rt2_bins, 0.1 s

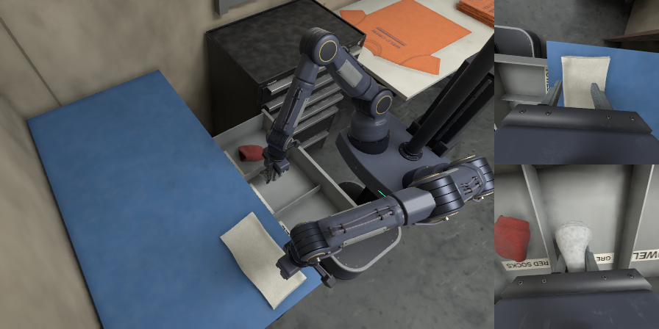R 439 -262 820, 0 0 -100, 0 100 0, 24. L 657 95 981, 0 0 -100, 100 2 0, 56. Base. Camera 905 190 1836, -33 -45 -83, -83 56 2

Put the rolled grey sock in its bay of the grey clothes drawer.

0 127 129 118 128 128 129 202 128 128 128 128 128 128 125 128 128 128
